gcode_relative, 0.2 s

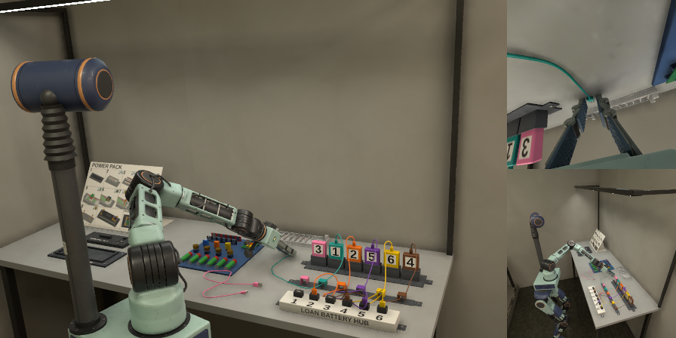R 735 130 873, 76 -9 -65, 12 99 0, 23. Base. Camera -632 -895 1644, 73 63 -26, 64 -77 -6

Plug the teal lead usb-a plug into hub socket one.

G91 G1 X-0.1 Y0.2 Z-0.9
